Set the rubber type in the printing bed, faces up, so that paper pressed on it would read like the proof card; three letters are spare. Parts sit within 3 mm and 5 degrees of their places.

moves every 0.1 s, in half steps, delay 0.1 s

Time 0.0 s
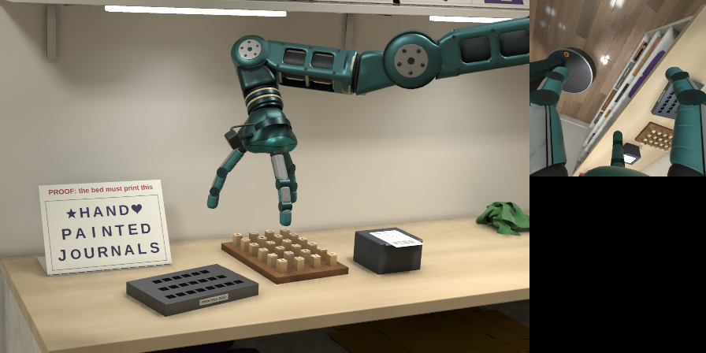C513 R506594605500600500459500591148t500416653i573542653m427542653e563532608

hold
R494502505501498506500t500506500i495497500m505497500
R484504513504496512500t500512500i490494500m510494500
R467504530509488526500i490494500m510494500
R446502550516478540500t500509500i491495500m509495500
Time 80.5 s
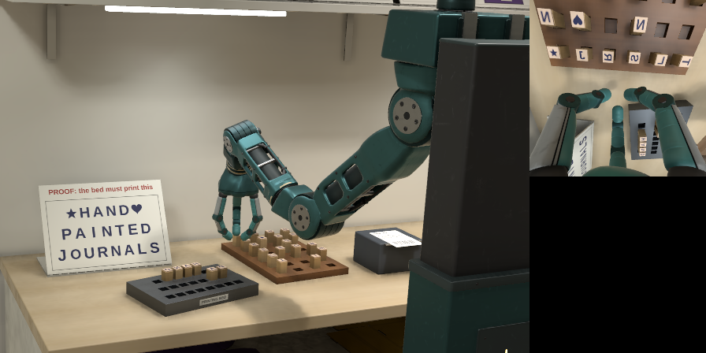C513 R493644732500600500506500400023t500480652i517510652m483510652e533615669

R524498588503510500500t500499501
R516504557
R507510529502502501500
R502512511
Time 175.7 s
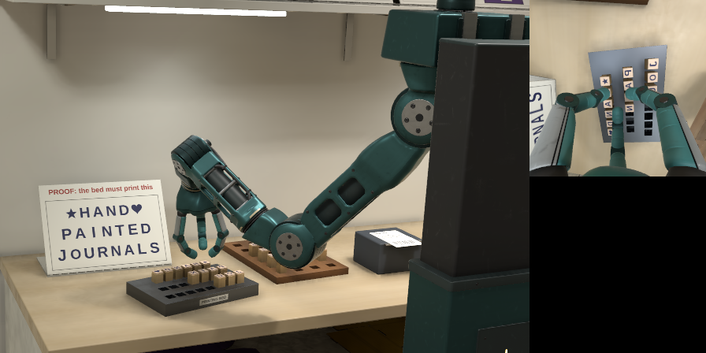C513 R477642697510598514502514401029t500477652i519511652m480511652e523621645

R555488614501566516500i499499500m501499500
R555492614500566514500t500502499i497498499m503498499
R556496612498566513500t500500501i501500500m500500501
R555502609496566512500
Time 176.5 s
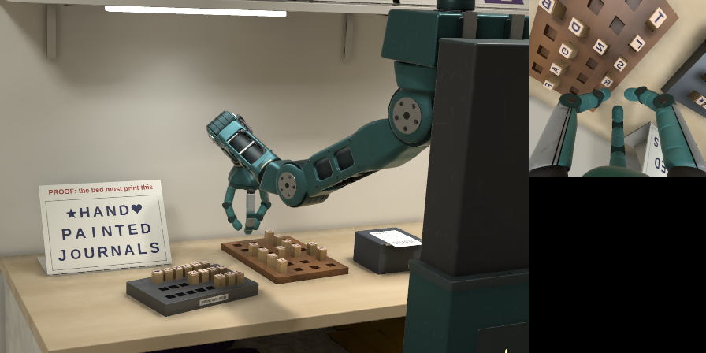C513 R500642740500600503418502442025t500479653i518510652m482510653e526601678

R515520510497516500500
R504516501
R500510500
hold
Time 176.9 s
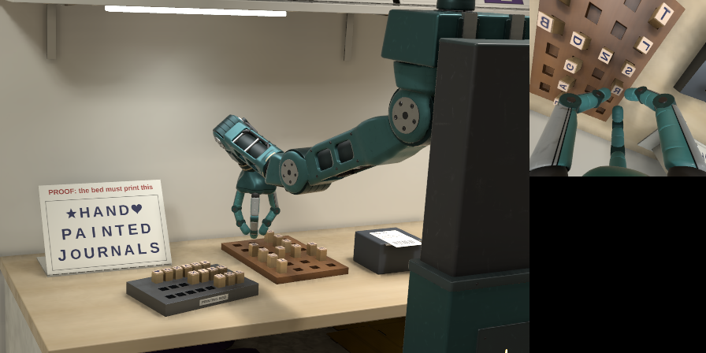C513 R503646743500600500412500452025t500479653i518510652m482510653e527596683

R500504500
hold
hold
hold
R498508499
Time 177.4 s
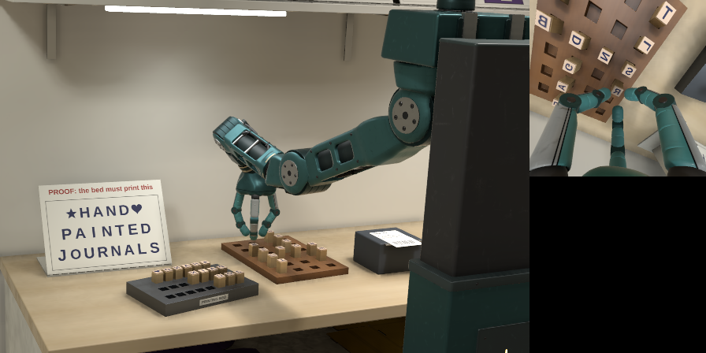C513 R503646743500600500412500452025t500479653i518510652m482510653e527596682

R500518500498498499500
R500526500
R500526500
R500522500
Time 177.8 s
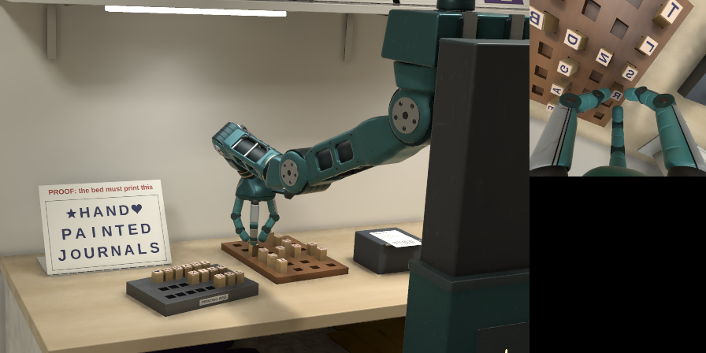C513 R503650743501600500413500451025t500479653i518510652m482510653e527596682

R500518500
R500512500
R500506500
hold
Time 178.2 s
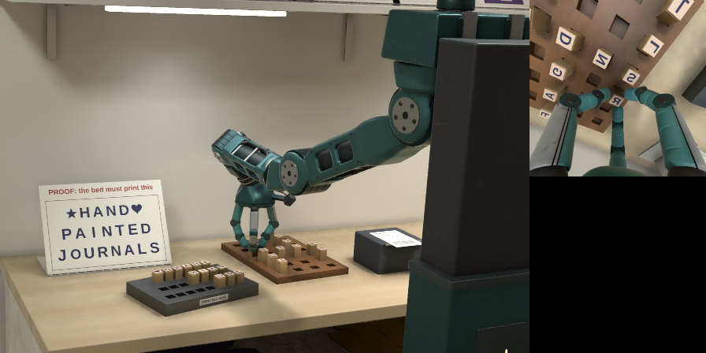C513 R503654743501600500413500451025t500479653i518510652m482510653e527596682

hold
R500500500t500504500i499499501m503498500
Rt500506500i497498501m505497500
hold
Rt500502499i497498499m503498499
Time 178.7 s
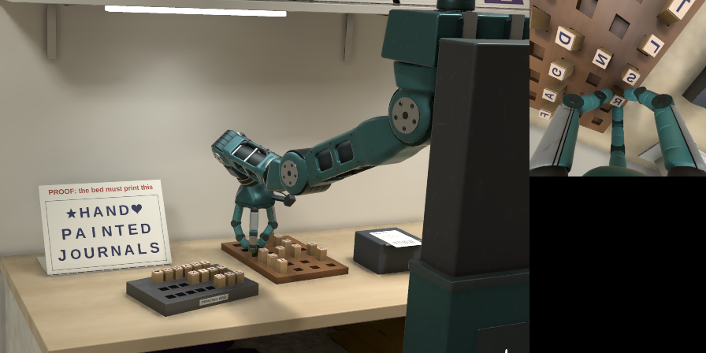C513 R503654743500600500413500451020t500483653i517510653m485509653e527596682

Rt500505497i493496496m507496496
R500500500
hold
Rt500506497i493496496m508496496
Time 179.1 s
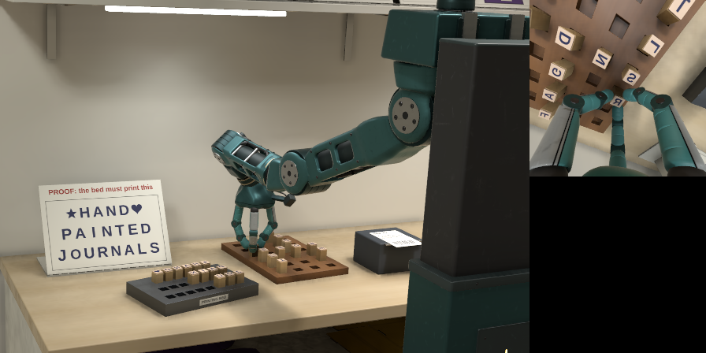C513 R503654743501600500413500451018t500484652i516509652m486508653e527596682

Ri492496496
hold
Rt500504498i494496497m507496496
R500498500t500503499i495497498m506497497
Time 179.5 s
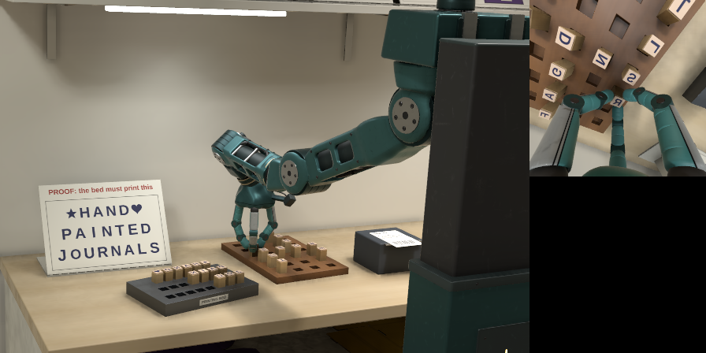C513 R503654743500600500413500451017t500484652i516509652m486508652e527596682

R500492500
R500484500
R500474500
R502462501
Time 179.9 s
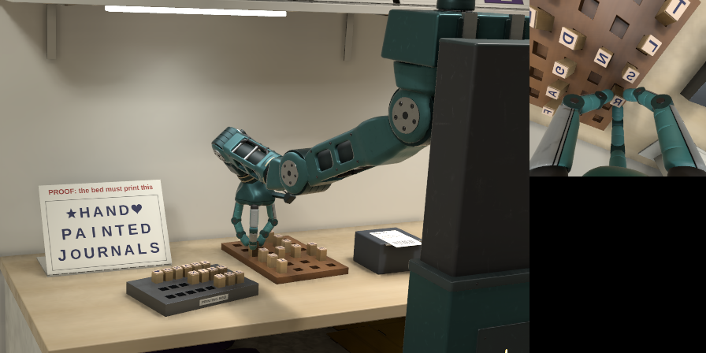C513 R503652743500600500413500451018t500483652i516509652m486508652e527596682

R500448507506498502500
R503440517513496506500
R517450521525500513500
R533464523535506517500
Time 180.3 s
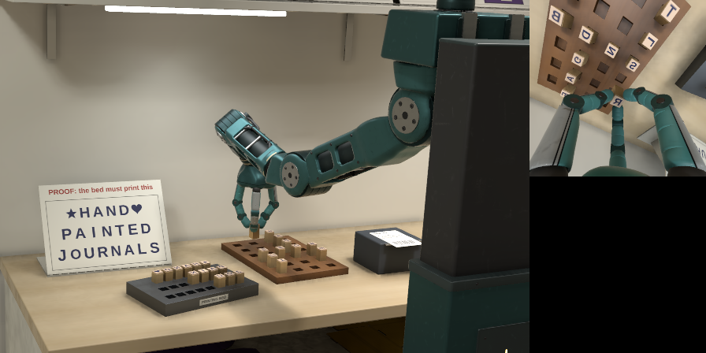C513 R503640746497600507414501450018t500483652i516509652m486508652e528597682

R536482508527510517500t500505498i494496497
R529496493512510511500i493496497m507496497
R517502490502508504500t500506497i493495496m507496496
hold
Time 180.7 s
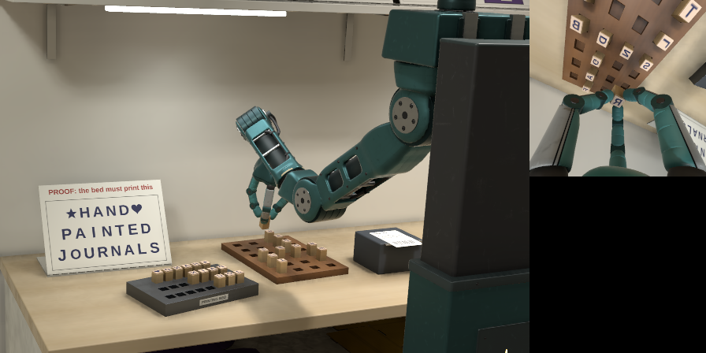C513 R509637747488597523410500456018t500484652i516509652m486508652e535609677

hold
Rt500504498i494496497m506496497
Rt500503499i495497498m505497498
R500502500
Re502498497
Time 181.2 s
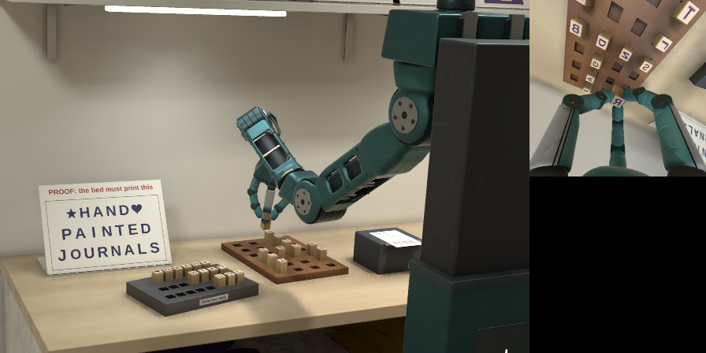C513 R510637747489597523410500456018t500484652i516509652m486508652e535609677

Re503492495
Re505488493
Re506484492
Re506482492
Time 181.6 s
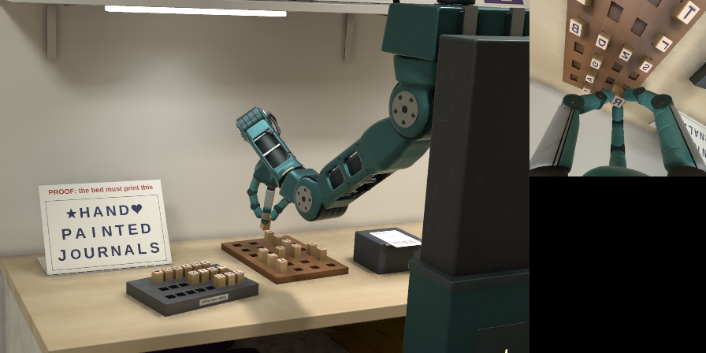C513 R509637747489597523410500456018t500484652i516509652m485508652e535607677

Re507478490
R500502500e507474490
Re507470490
Re507470490
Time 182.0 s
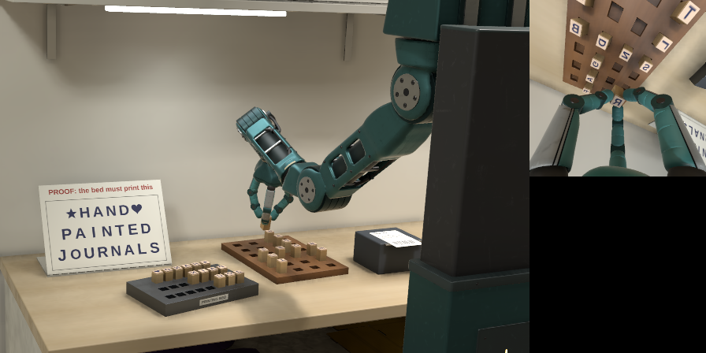C513 R509637747489597523410500456018t500484652i516509652m485508652e536603675

Re506470492
Re506470492
Re506470492
Re505468493
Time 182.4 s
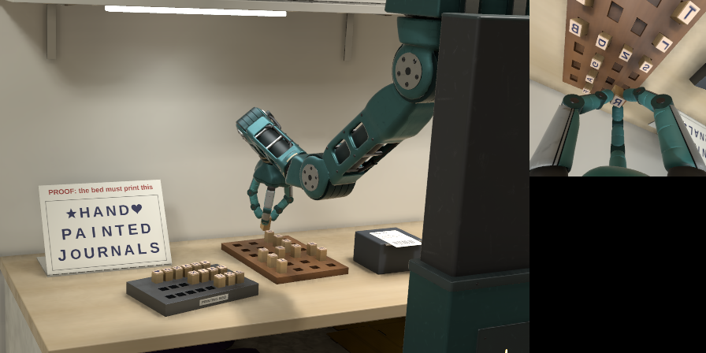C513 R509638747489597523410500456018t500484652i516509652m485508652e537596674

R500498500e505466493
Re503464495
Re503468495
Re502476497
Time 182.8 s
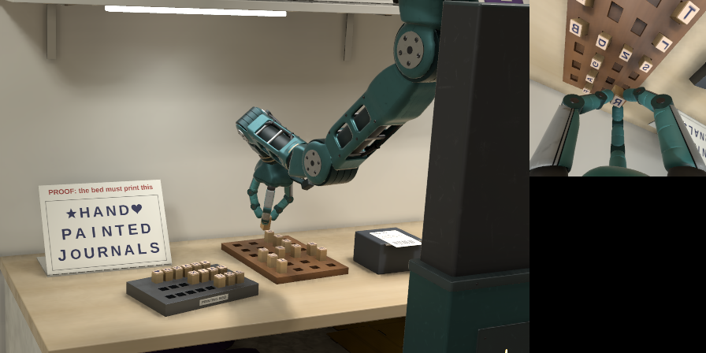C513 R509637747489597523410500456018t500484652i516509652m485508652e538588673

Re502484497
R500498500e501488498
Re501492498
hold
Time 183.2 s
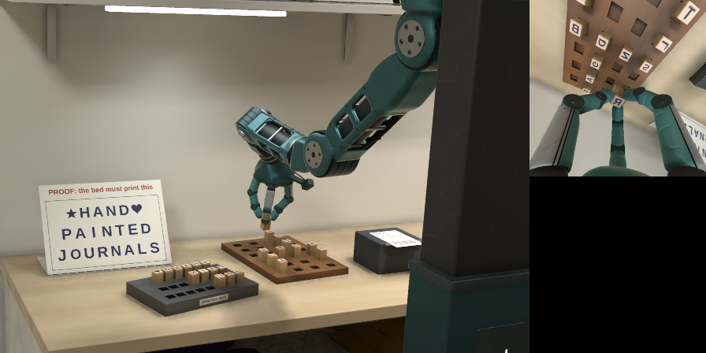C513 R510637747489597523410500456018t500484652i516509652m485508652e538584672

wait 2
B500500502
B500500512
B500500527
R497500498 B500500542
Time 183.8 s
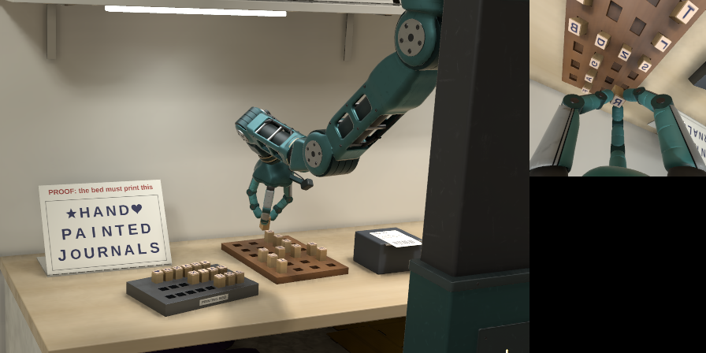C513 R508637746488597523410500455018t500484652i516509652m485508652e538584672

B500500554
R497498498 B500500564
R498498499 B500500571
R498498499500498500500 B500500574
